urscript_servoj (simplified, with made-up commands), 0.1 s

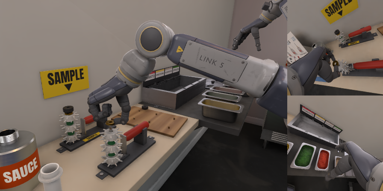R joints -62 88 51 102 -74 -98 -32, 485 -94 1098, 0 0 -100, 100 0 0, 96, tips 15 -12 123, 21 106 124, 4 106 125, -13 107 122, -28 104 102. L joints 86 71 -59 65 54 -70 9, 437 681 924, 2 -3 -100, -77 -64 0, 9, tips 17 -30 107, 18 -63 108, 6 -45 64, -10 -42 58, -22 -41 52. Torso joints 521. Base. Camera 60 867 1133, 75 -58 -30, -61 -79 2
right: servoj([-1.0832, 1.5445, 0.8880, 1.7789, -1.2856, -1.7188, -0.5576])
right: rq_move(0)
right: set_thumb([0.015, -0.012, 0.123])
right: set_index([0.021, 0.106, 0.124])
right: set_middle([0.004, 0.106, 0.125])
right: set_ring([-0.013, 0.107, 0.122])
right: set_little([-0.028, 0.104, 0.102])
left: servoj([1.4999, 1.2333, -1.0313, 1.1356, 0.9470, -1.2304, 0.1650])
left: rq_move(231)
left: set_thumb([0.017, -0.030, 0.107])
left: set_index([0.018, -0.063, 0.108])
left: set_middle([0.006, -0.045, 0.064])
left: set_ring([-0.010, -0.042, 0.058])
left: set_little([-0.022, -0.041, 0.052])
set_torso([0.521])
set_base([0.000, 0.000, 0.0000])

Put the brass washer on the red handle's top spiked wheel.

left: servoj([1.4895, 1.2329, -1.0136, 1.0964, 0.9832, -1.2441, 0.1441])
left: rq_move(255)
left: set_thumb([0.017, -0.033, 0.105])
left: set_index([0.018, -0.058, 0.106])
left: set_middle([0.006, -0.044, 0.064])
left: set_ring([-0.010, -0.041, 0.058])
left: set_little([-0.021, -0.040, 0.053])
set_base([0.000, 0.000, -0.0003])
